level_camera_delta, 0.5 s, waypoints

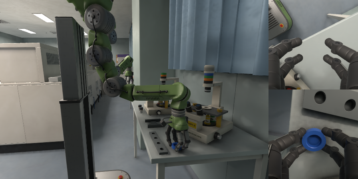R 195 375 607, 0 100 0, -36 0 93, 28, tips 18 -20 147, 18 23 147, -18 23 147, -18 -21 147. L -56 203 1449, 0 100 0, 40 0 92, 42, tips 19 29 146, 18 -29 146, -18 -29 146, -18 29 147. Base. Camera 1195, 0 17 99, 100 2 0

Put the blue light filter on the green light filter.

R499474507500499500482t500516494i500476491m500476491r500523491 L500500500500500500501t500500500i500500500m500500500r500500499 B500500500
